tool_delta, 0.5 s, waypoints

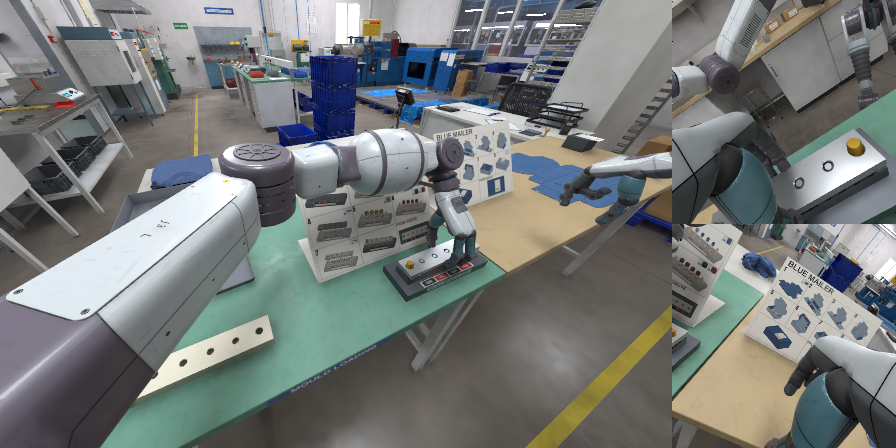R 652 341 481, -1 100 0, -34 0 94, 41, tips 21 16 154, 21 100 155, 9 54 93. L 292 450 429, 0 100 -1, -43 1 90, 49, tips 21 -22 153, 31 -91 155, 5 -92 155. Base. Head 5 39. Camera 1374, 0 63 77, 100 0 0

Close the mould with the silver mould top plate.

R501499499500500500499t500500500i500500500m500500500 L501500502500500500485t502475494i499516496m500509497 B500500500
